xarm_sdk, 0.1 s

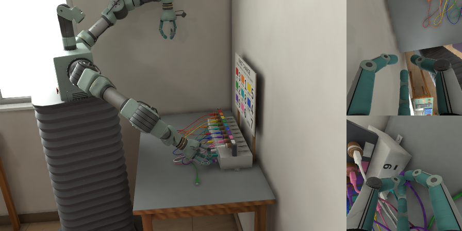R 535 -421 38, 75 -25 -62, -58 21 -79, 6, tips 0 -6 141, 14 1 144, -13 2 145. L 600 176 528, 0 0 -100, 0 -100 0, 30, tips 0 23 147, 20 -11 147, -20 -11 147. Camera -118 -1737 902, 32 86 -39, 93 -37 -7
right.set_servo_cartesian([535.2, -421.1, 38.0, -128.0, 0.4, -109.0])
right.set_gripper_position(33)
right.move_thumb(0.0, -5.5, 141.3)
right.move_index(13.6, 1.4, 144.3)
right.move_middle(-13.0, 1.5, 144.6)
left.set_servo_cartesian([599.5, 175.8, 528.0, -179.9, 0.1, 0.0])
left.set_gripper_position(177)
left.move_thumb(0.0, 22.8, 146.9)
left.move_index(19.6, -11.3, 146.7)
left.move_middle(-19.9, -11.5, 146.6)

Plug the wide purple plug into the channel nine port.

right.set_servo_cartesian([535.4, -420.9, 38.1, -128.0, 0.3, -109.1])
right.set_gripper_position(2)
right.move_thumb(0.0, -3.8, 140.4)
right.move_index(-1.9, -1.5, 137.2)
right.move_middle(2.4, -1.3, 137.4)
left.set_servo_cartesian([599.7, 176.0, 527.8, -179.9, 0.1, 0.0])
left.set_gripper_position(183)
left.move_thumb(0.0, 23.0, 146.5)
left.move_index(20.2, -11.8, 146.7)
left.move_middle(-20.1, -11.8, 146.7)
